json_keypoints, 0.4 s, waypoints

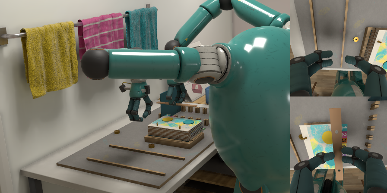R 403 33 142, 0 1 -100, 35 -94 -1, 15, tips 0 -18 130, 12 14 131, -12 14 131. L 316 277 157, -1 0 -100, 35 -94 0, 27, tips 0 23 130, 12 -21 131, -12 -21 131. Base. Camera -927 1153 655, 78 -57 -26, -60 -80 -7
{"right": {"points": [403.4, 31.9, 261.9, 397.1, 49.1, 142.0, 409.2, 16.6, 141.7], "thumb": [0.0, -17.5, 129.7], "index": [11.5, 14.2, 130.6], "middle": [-11.5, 14.2, 130.5]}, "left": {"points": [316.6, 276.7, 276.6, 323.7, 254.9, 156.5, 307.5, 298.7, 156.7], "thumb": [0.0, 22.8, 130.0], "index": [11.5, -21.2, 130.7], "middle": [-11.5, -20.9, 130.8]}, "base": [0.0, 0.0, 0.000]}

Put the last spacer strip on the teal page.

{"right": {"points": [362.5, 100.6, 234.0, 358.7, 111.6, 114.2, 365.6, 92.7, 113.9], "thumb": [0.0, -11.5, 126.6], "index": [11.5, 9.4, 128.3], "middle": [-11.5, 9.4, 128.4]}, "left": {"points": [316.3, 276.8, 276.2, 323.4, 255.0, 156.1, 307.2, 298.8, 156.3], "index": [11.5, -21.3, 130.7], "middle": [-11.5, -20.8, 130.9]}, "base": [-0.1, -0.2, 0.000]}
